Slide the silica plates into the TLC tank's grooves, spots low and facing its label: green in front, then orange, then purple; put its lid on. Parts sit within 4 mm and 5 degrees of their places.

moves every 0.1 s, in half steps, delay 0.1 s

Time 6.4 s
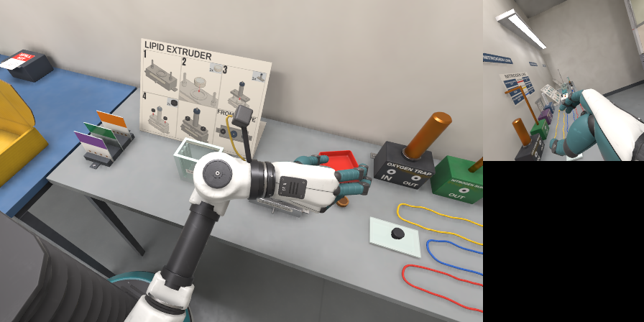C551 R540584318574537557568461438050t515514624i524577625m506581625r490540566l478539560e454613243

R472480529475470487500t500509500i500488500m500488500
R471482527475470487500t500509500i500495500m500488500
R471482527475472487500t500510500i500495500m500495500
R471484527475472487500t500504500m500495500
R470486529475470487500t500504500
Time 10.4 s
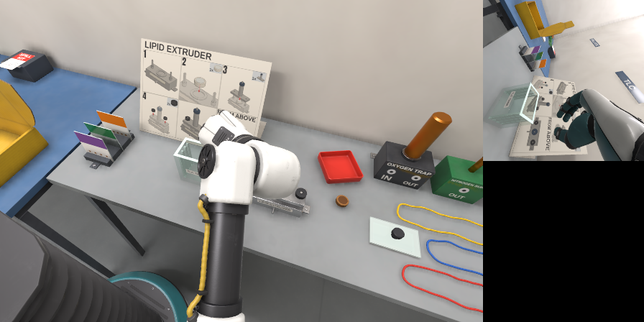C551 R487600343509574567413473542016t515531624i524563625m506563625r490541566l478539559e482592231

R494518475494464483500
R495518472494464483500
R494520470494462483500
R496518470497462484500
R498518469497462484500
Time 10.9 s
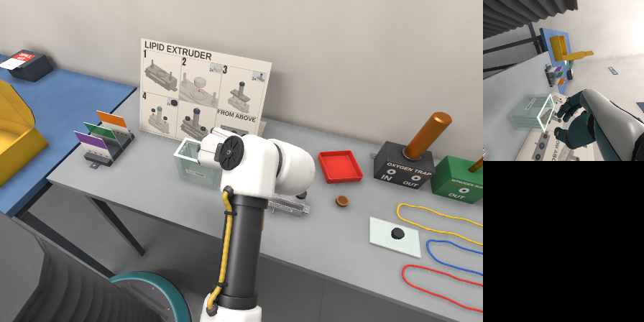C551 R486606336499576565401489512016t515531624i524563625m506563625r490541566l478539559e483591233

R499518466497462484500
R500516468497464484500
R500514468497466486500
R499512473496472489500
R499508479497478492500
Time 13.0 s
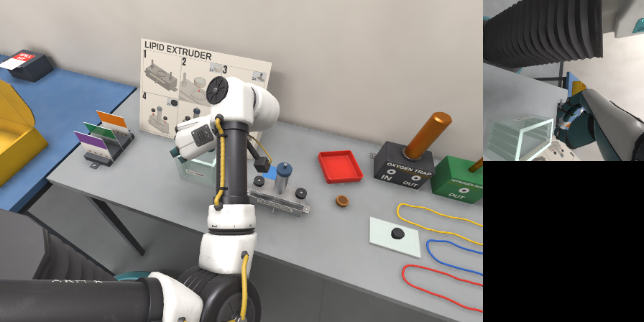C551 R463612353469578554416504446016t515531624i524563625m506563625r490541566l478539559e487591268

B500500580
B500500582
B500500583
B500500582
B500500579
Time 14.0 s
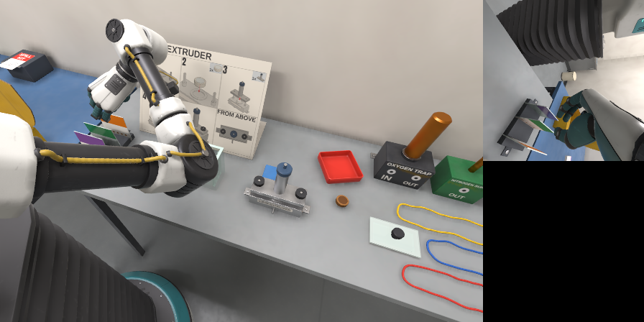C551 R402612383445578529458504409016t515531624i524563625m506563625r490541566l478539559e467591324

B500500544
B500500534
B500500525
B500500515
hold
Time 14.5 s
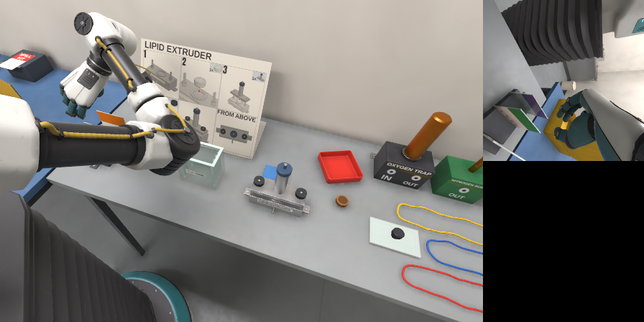C551 R387612385442578522469504405016t515531624i524563625m506563625r490541566l478539559e459591334

hold
R504518505 B500500500
R508540512499502498500
R508560512
R504566507
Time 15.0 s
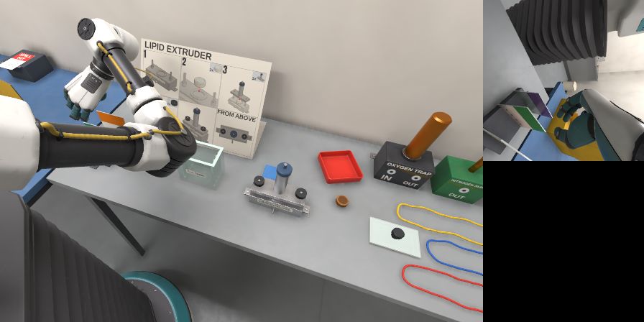C551 R388619387443579522469504405016t515531624i524563625m506563625r490541566l478539559e457594333

R501564502
R500552500
R499538498
R499528498
R497516499
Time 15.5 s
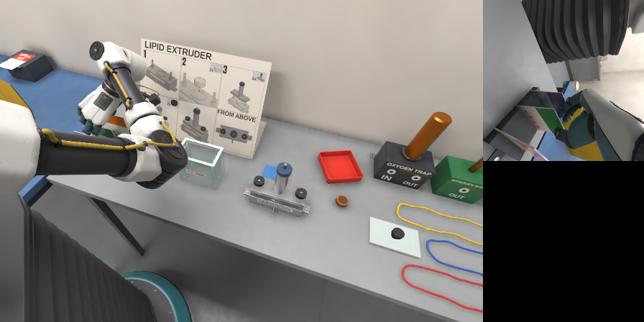C551 R389632388443579522469504405016t515531624i524563625m506563625r490541566l478539559e452599330

hold
hold
hold
hold
hold
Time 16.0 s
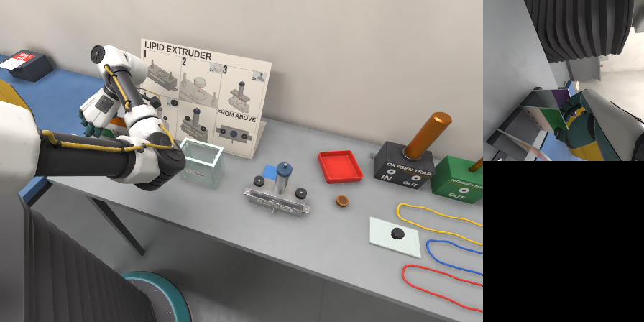C551 R389633388443579523468504405016t515531624i524563625m506563625r490541566l478539559e452599329

R499494496
hold
R497494499
R497496499
hold
hold
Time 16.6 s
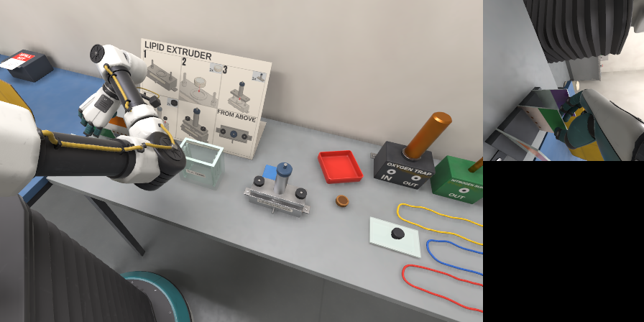C551 R389633388443579523468504405016t515531624i524563625m506563625r490541566l478539559e452599329

Rt500506500i500495500m500495500
hold
Ri500495500m500495500
Rt500505500i500495500m500495500
Rt500505500i500495500m500495500
Rt500505500i500494500m500495500
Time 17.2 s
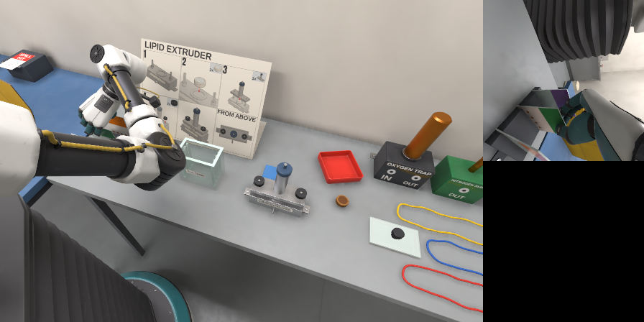C551 R389633388443579523468504405001t515539625i524555626m506555625r490541566l478539559e452599329

Rt500502499i500499499m500499499
Rt501506497i499498498m500498498r500500499
Rt501511496i499497498m500497498r500500497l501500497
Rt501511496i499495498m500496498
Rm500495498r500500497
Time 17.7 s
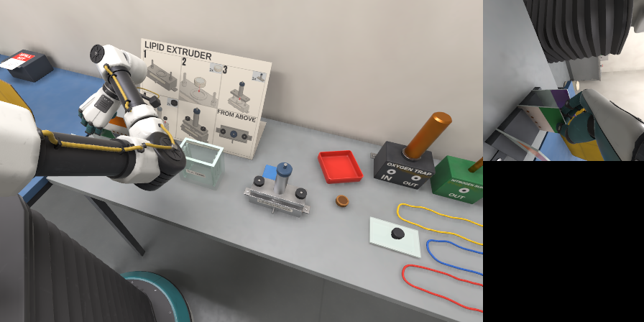C551 R389633388443579523468504405000t515541624i524554625m506554625r490540564l479539557e452599329

R499494498r500500497l501501497
R499482496
R499464496r500500497
R499450496r500500497l500500498
R499442498
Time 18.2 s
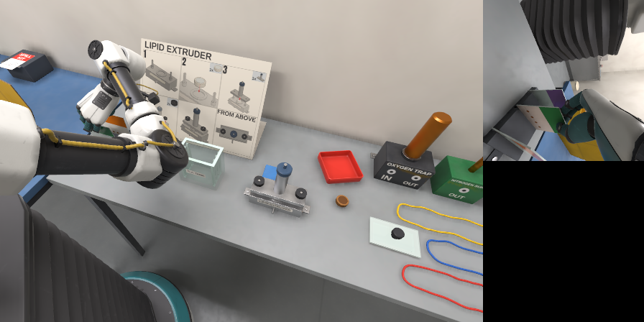C551 R389627387443579523468504405000t515541624i524554625m507554625r491540560l479540554e454597331

R499428498r500501497l500501498
R497412499
R497410497
R499416498r499501499l500501499
R499432498
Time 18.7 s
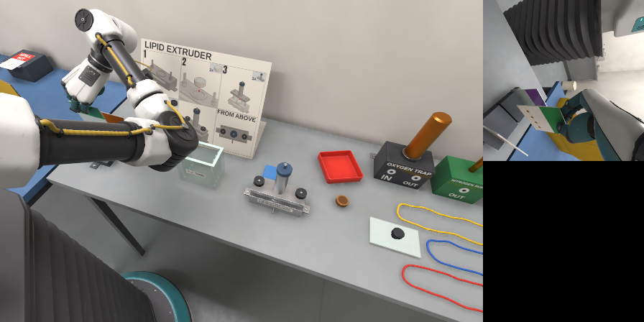C551 R389608387443579523468504405000t515541624i524554625m507554625r490541557l479541551e460589336

R499450498
R497472499r500501499
hold
hold
hold
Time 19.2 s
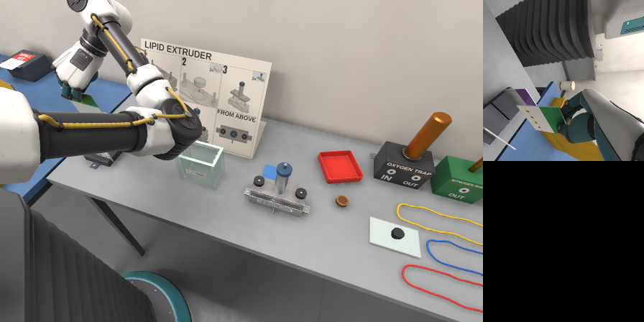C551 R389601387443579523468504405000t515541624i524554625m507554625r490543556l479542551e461586339

hold
hold
R499498496
hold
hold
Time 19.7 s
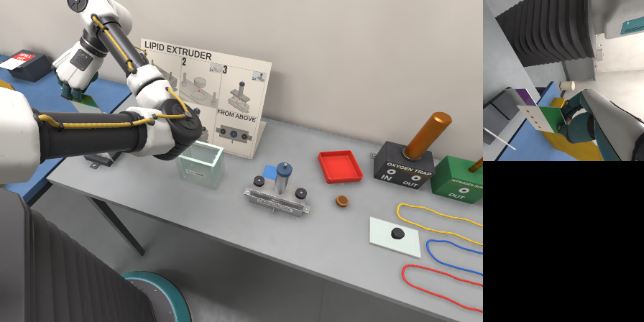C551 R389601387443579523468504405000t515541624i524554625m507554625r490543556l479542551e461586338

hold
B499502497
B497509488
B494521474
R493494492502500499500 B492533460
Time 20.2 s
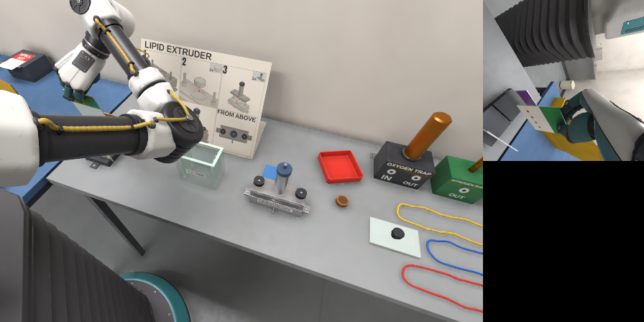C551 R391602385444579524465504406000t515541624i524554625m507554625r490543556l479542551e461586332

B490542448
B488549439
B487554433
B487555430
Rt502509497m499494497 B487554431
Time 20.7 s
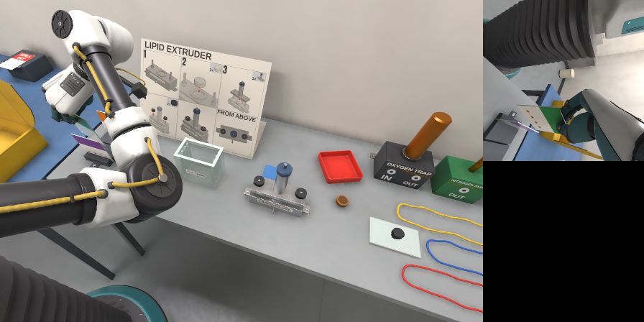C551 R396601361451579537445505417000t515541624i524554625m507554625r490543556l479542551e453586296

B488550437
B489545444
B491535455
B494525468
B496514482
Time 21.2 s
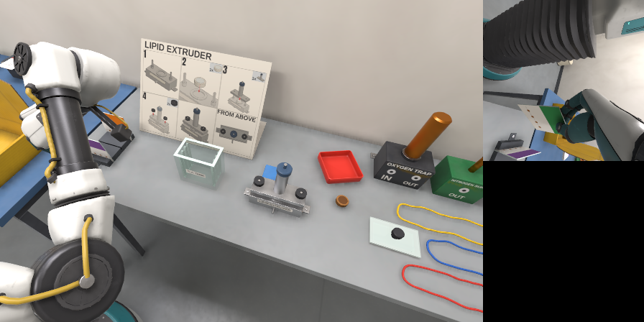C551 R397601343459579546430505429000t516541624i524554625m506553625r490543556l479542551e442585267

hold
hold
hold
hold
hold
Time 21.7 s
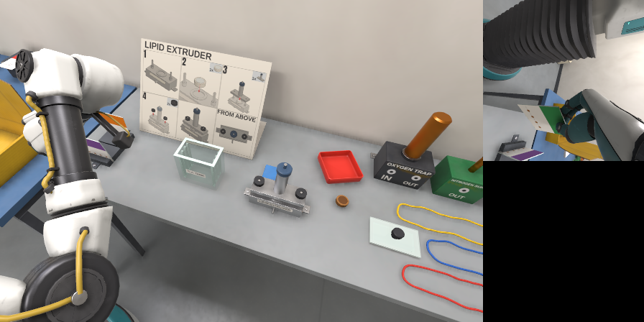C551 R399602342459579546429504429000t516541624i524554625m506553625r490543556l479542551e441586266

hold
hold
hold
hold
R502496506499508498500t500510497m500495498
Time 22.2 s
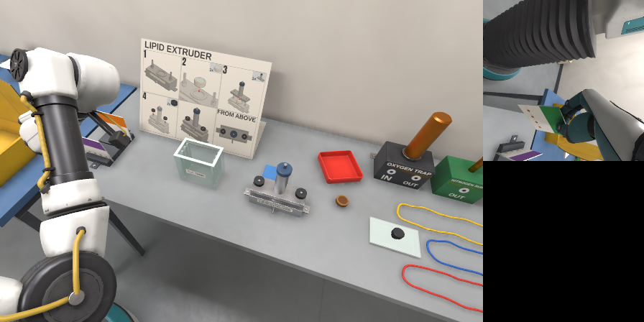C551 R398602342459579546429505429000t516541624i524554625m506553625r490543556l479542551e441586266

R507494515499518496500
R511494521498528494500
R515492526497534492500
R518492528497538492500
R522492528499538492500
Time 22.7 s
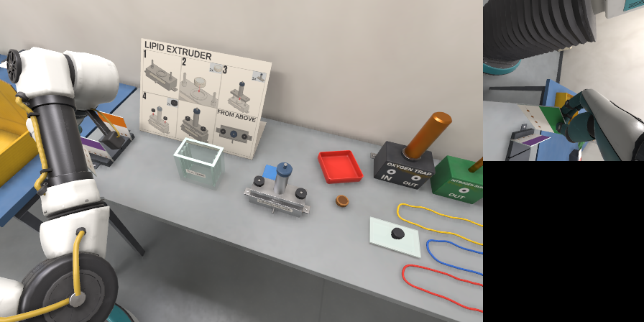C551 R402601348475582552415507448000t515541624i524554625m507553625r490543556l479542551e441585265

R524494528500540494500
R524492528500540494500
R524492526500540494500
R525492523500538494500
R527492523500540494500
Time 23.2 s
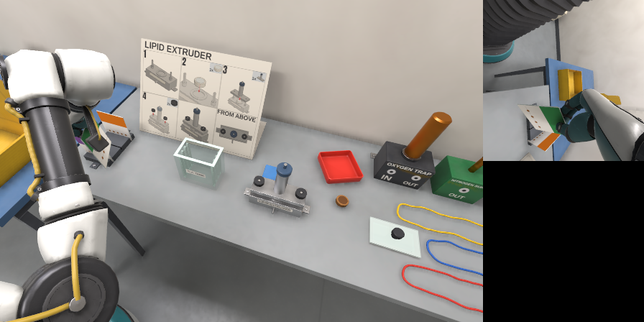C551 R410600355499583556403512480000t515541624i524554625m507553625r490543556l479542551e442585264

R529492522501540496500
R528492520501540496500
R531492517503540495500
R530492515503540495500
R532492514503540497500
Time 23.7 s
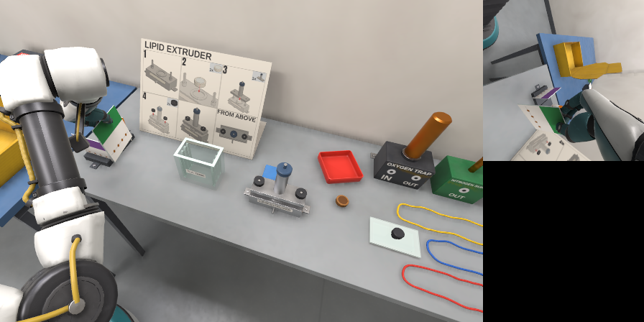C551 R419599360521582553402516515000t515541624i524554625m507553625r490543556l479542551e441587263

R532492512503540497500
R534492512503540497500
R535492509503540497500
R536492507503540497500
R535494505505540496500
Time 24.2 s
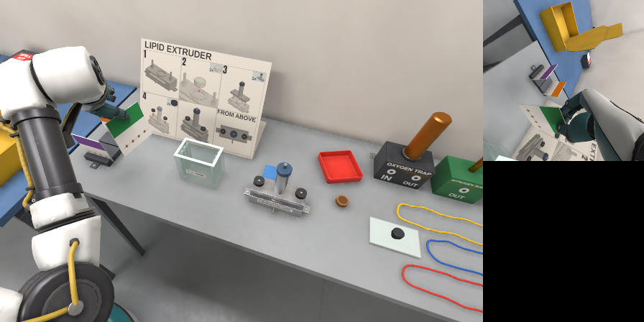C551 R429597363540580544414516548000t515541624i524554625m507553625r490543556l479542551e438590263

R537494502505540496500
R537492502506540498500
R539492502506540498500
R538492500506540498500t501510496i499496499m499494497
R537492498506538498500
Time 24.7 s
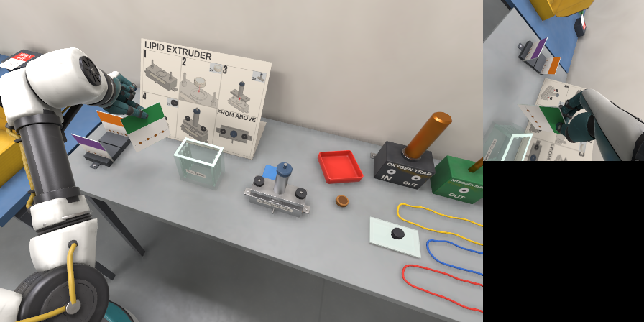C551 R440596364554578531436515576000t515541624i524554625m507553625r490543556l479542551e435593264

R537492498508538497500
R539494495508540497500
R538494493506540498500
R538494493506540498500
R536494494508540497500
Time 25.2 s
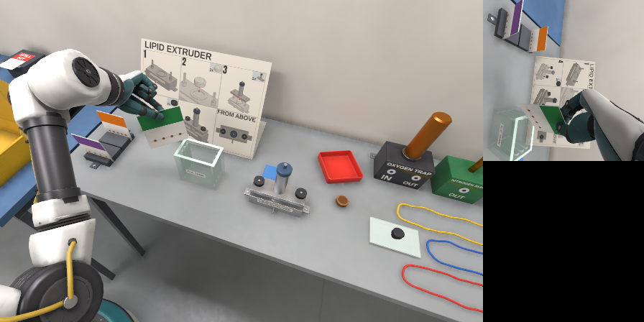C551 R450596362563576515466510593000t515541624i524554625m506553625r490543556l479542551e430596267

R536496494508540497500
R535496492508538497500
R537496492508538497500
R535500490507540496500
R533502491507540496500
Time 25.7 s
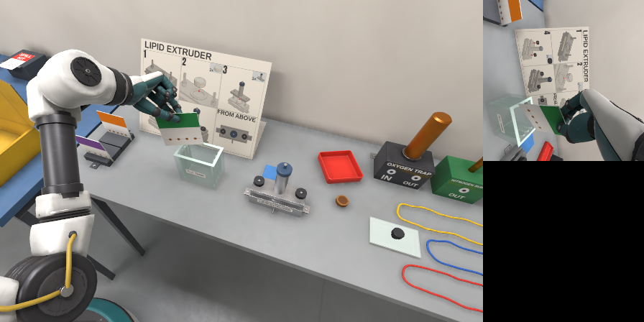C551 R460596360566575497500504600000t515541624i524554625m506553625r490543556l479542551e425598271

R527506493508536497500
R525510494508534497500
R517516494505528496500
R508518497503518497500
R501512497501510497500
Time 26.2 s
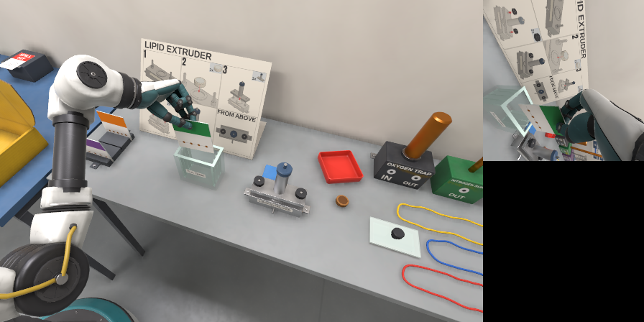C551 R466600359565574483526499597000t515541624i524554625m506553625r490543556l479542551e420600274

hold
hold
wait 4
R497494497
hold
hold
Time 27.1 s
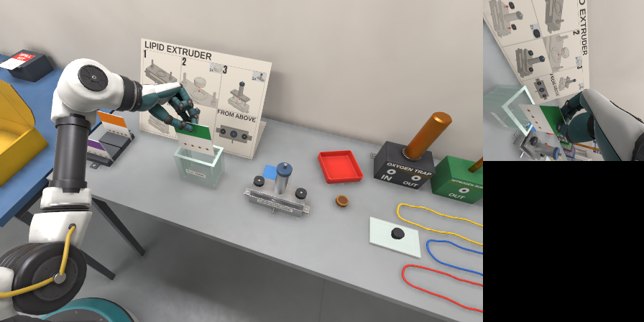C551 R466601358565574482528499596000t515541624i524554625m506553625r490543556l479542551e419600274

R499496498
hold
R497500499501498502500
R494508496501494504500
R494516496501494504500
R493518498
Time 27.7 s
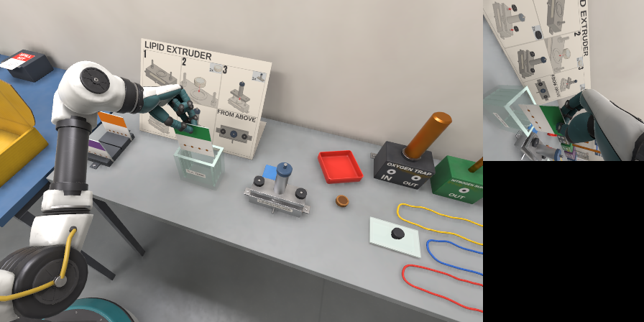C551 R466603358564575484525499597000t515541624i524554625m506553625r490543556l479542551e421600272

R493518498
R494516500501500502500
R497516499503500503500
R501518497504500505500
R504526494503500508500
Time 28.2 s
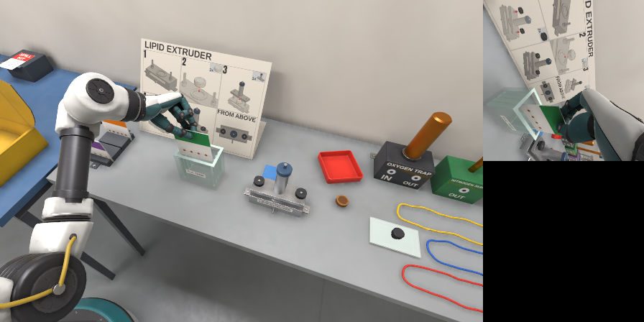C551 R465608358562577486525498597000t515541624i524554625m506553625r490543556l479542551e421602270

R507532496503500508500
R505542496502500506500
R501552497
R497550499t500509497m499495497
R497542497
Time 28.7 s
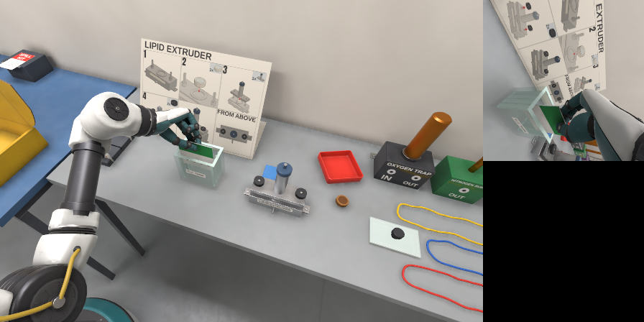C551 R467620358559580486525498597000t515541624i524554625m506553625r490543556l479542551e421603266

R497526497
R497510499
hold
hold
hold
Rt500505498i499498499m500498499
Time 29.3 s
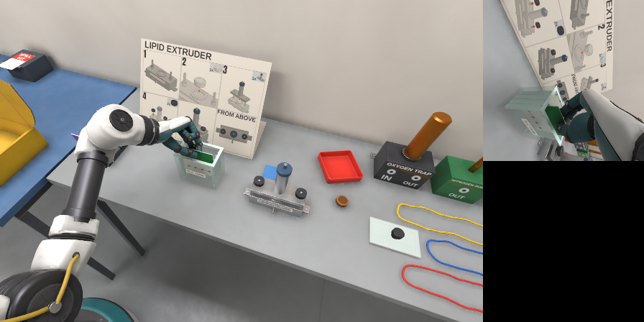C551 R467624358559579486525498597000t515541624i524554625m506553624r490543556l479542551e419604265

R497494499t501500500i500499500m500499500
R499490498t500498500i500502500m500502500
R500488500t500496500i500504500m500504500
R498482501t500493500i501509500m500508500r500499502l500499501
R499480503t500493500i500507500r500497503l501497503
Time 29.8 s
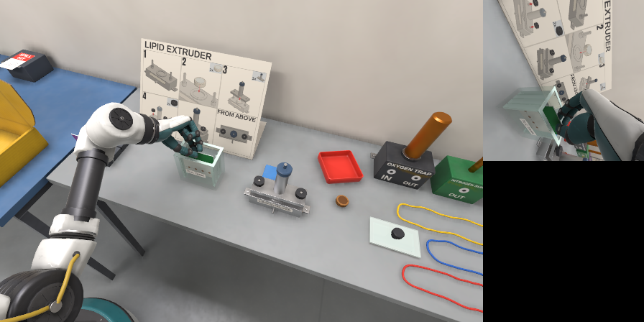C551 R467623358559580487525498597007t515536624i524558625m506558625r490542556l478541551e420604265

R499476504r500498506l500498505
R501476504r500499504
R501478502r500500503l500500502
R498486501r500500502l501500502
R498492501r500500502
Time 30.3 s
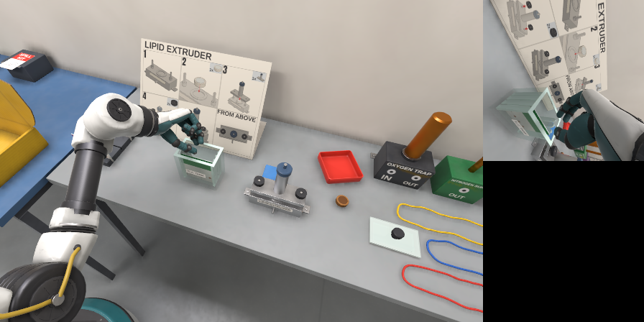C551 R467618359559579487525498597016t515531624i524563625m506562625r490540562l479539556e421603267

Rr500500502l500500502
R497496499r500500502l500500502
Rr500500502
Rl500500502
R487496504501500502500
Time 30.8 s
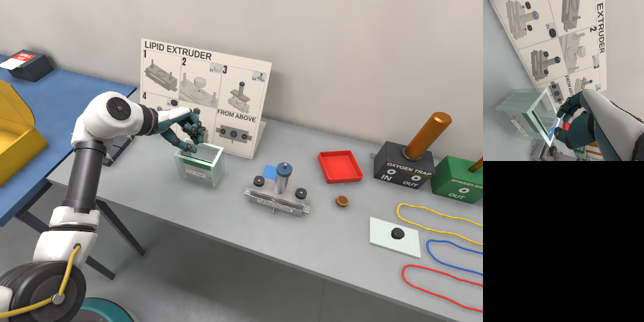C551 R467618359559579487525498597016t515531624i524563625m506562625r490540566l479539559e421603268

R468494517502500506500
R446494533504500511500
R428494548503502514500
R416496556503502516500
R408498559503502516500
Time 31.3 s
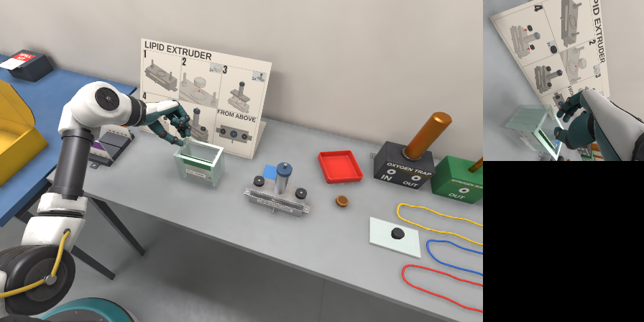C551 R453618368551585488526498597016t515531624i524563625m506562625r490540566l478539560e409604278

R406502559503502516500
R406502559503502516500
R407500557503502516500
R407500555503502514500
R407502555501502515500
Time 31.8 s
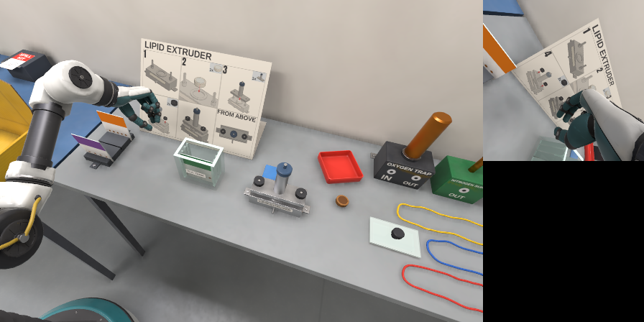C551 R429619383539591489528500596016t515531624i524563625m506562625r490540566l478539560e390600292

R406502553501502515500
R404500554502502512500
R402500552502502512500
R403498550502502512500
R409496543501502510500
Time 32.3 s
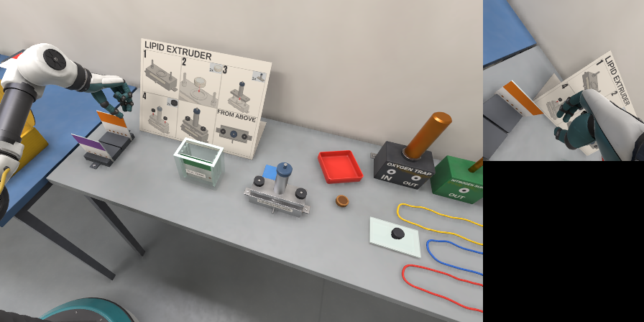C551 R405621397528595488530503595016t515531624i524563625m506562625r490540566l478539560e375590302

R423496535499502504500
R444496523498504501500
R466496512
R484496503
hold
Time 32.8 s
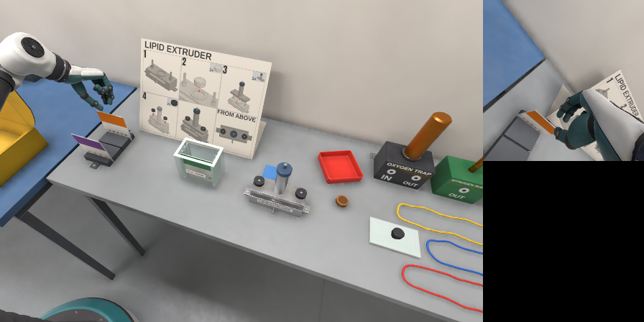C551 R392621402526596487532505595016t515531624i524563625m506562625r490540566l478539560e369583307

hold
hold
R502514499
R504534501
R504544499
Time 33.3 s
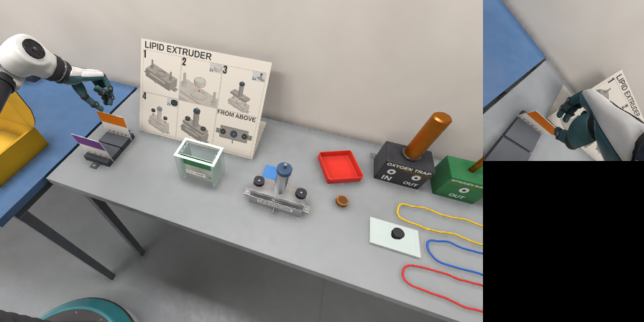C551 R392624403526596487532505595016t515531624i524563625m506562625r490540566l478539560e369583307

R502538499
R497530499
R497524497
R497512497
hold
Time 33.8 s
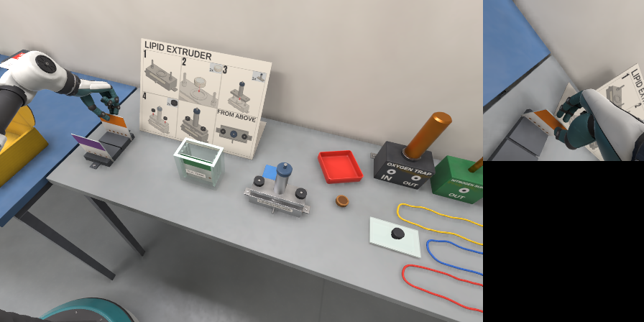C551 R393632403526596487532505595016t515531624i524563625m506562625r490540566l478539560e370584306

hold
Rt500504500i500495500m501496500
hold
Rt500504500i500495500m500496500
Rt499504500i500494500m500495500
Rt499504500i500495500
